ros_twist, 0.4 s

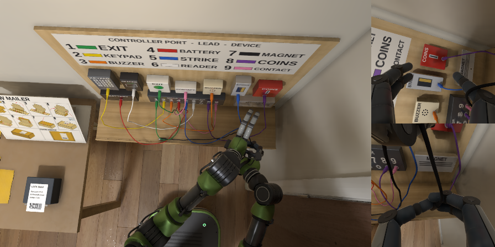R 572 -256 177, 85 -11 -51, -3 -99 17, 0, tips 0 -7 128, 12 1 128, -12 12 131. L 625 -238 326, 88 -44 -15, -21 -10 -97, 79, tips 0 48 145, 12 -48 146, -12 -48 147. Base. Camera 394 -37 1268, 22 3 -98, 5 -100 -2

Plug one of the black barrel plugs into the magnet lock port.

right_twist: {linear: {x: 0.000, y: 0.000, z: 0.000}, angular: {x: 0.00, y: 0.00, z: 0.00}}
right_gripper: {position: 0.000}
right_thumb: {thumb_x: 0.000, thumb_y: 0.000, thumb_z: 0.000}
right_index: {index_x: 0.000, index_y: 0.000, index_z: 0.000}
right_middle: {middle_x: 0.000, middle_y: 0.000, middle_z: 0.000}
left_twist: {linear: {x: -0.016, y: 0.097, z: -0.075}, angular: {x: -0.31, y: 0.75, z: 0.33}}
left_gripper: {position: 0.079}
left_thumb: {thumb_x: 0.000, thumb_y: 0.005, thumb_z: -0.001}
left_index: {index_x: 0.000, index_y: 0.000, index_z: 0.000}
left_middle: {middle_x: 0.000, middle_y: 0.000, middle_z: 0.000}
cmd_vel: {linear: {x: 0.000, y: 0.000}, angular: {z: 0.000}}
